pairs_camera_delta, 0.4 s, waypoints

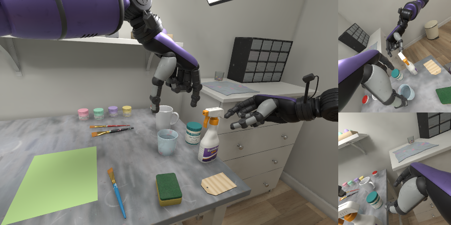R 280 31 743, -86 45 24, 5 -38 92, 49, tips 26 30 218, 26 133 219, 11 76 130, -17 70 116, -38 68 105. L 25 -31 605, -6 92 39, -87 14 -47, 92, tips 27 -1 218, 27 -163 220, 10 -76 130, -18 -71 116, -37 -68 104. Camera 435, 6 -92 -39

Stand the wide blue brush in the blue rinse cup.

R: position x=+0 y=+0 z=+0 grip=-1 thumb thumb_x=+0 thumb_y=+0 thumb_z=+0 index index_x=+0 index_y=+0 index_z=+0 middle middle_x=+0 middle_y=+0 middle_z=+0 ring ring_x=+0 ring_y=+0 ring_z=+0 little little_x=+0 little_y=+0 little_z=+0 | L: position x=-33 y=+24 z=-37 rotation rx=+0.2 ry=-1.1 rz=-0.5 grip=-24 thumb thumb_x=+0 thumb_y=-18 thumb_z=+0 index index_x=+0 index_y=+17 index_z=+0 middle middle_x=+0 middle_y=+0 middle_z=+0 ring ring_x=+0 ring_y=+0 ring_z=-1 little little_x=+1 little_y=+0 little_z=+0
